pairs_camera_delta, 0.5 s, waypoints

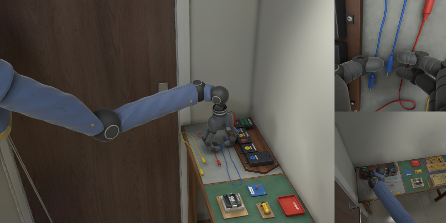R 235 154 1746, 11 83 55, -96 23 -16, 21, tips 0 -23 159, 15 20 160, -15 21 160. Base. Camera 1092, -4 -84 -54

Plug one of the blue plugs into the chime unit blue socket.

position x=-6 y=+7 z=+3 rotation rx=-0.9 ry=-1.7 rz=+2.6 grip=-1 thumb thumb_x=+0 thumb_y=+0 thumb_z=-1 index index_x=+0 index_y=+0 index_z=+0 middle middle_x=+0 middle_y=+0 middle_z=+0 | base forward=+0 left=+0 turn_left=+0.0
